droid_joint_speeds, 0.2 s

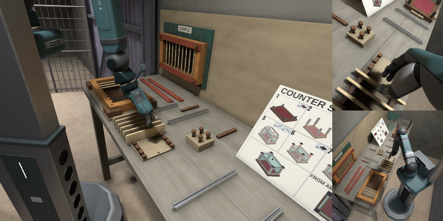R joints 104 53 120 -18 42, -17 -454 93, 41 -3 -91, -71 -64 -30, 18, tips 15 30 124, 21 63 126, 4 64 125. Torso joints 870. Base. Camera -636 -565 482, 87 5 -49, 8 -100 3

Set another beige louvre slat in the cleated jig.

[0.00, 0.21, -0.12, -0.09, 0.00, 0.81, 0.000, 0.000, 0.000, 0.000, 0.000, 0.000, 0.000, 0.000, 0.000, 0.000, 0.000, 0.000, 0.00]
